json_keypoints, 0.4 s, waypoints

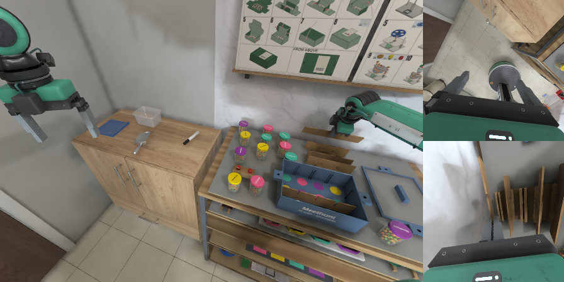R 665 -639 117, 35 -20 -91, -80 44 -40, 2. L 500 283 334, 0 0 -100, 0 -100 0, 110. Base. Camera 139 -13 574, 76 -10 -64, -14 -99 0
{"right": {"points": [622.4, -615.2, 226.5, 673.9, -643.6, 121.2, 656.0, -633.8, 112.2]}, "left": {"points": [500.1, 283.1, 453.9, 499.8, 218.1, 333.9, 499.9, 348.1, 333.9]}, "base": [0.0, 0.0, 0.000]}

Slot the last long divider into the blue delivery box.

{"right": {"points": [529.7, -517.3, 250.1, 558.4, -534.8, 134.5, 542.5, -523.3, 130.5]}, "left": {"points": [500.8, 283.5, 453.4, 500.4, 218.5, 333.4, 500.5, 348.4, 333.4]}}
